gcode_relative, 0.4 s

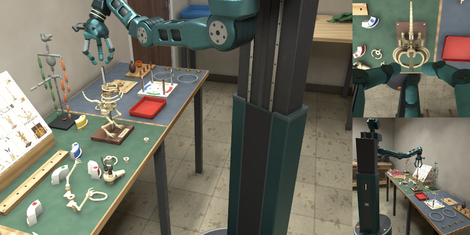R 188 -581 1131, 0 0 -100, -100 -1 0, 37, tips 0 -26 152, 23 13 153, -23 13 152. Base. Camera 753 608 1592, -53 -68 -50, -77 63 -4

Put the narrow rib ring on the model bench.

G91 G1 X-0.2 Y-0.1 Z-52.7 A0.0 B0.0 C0.0 S36.1
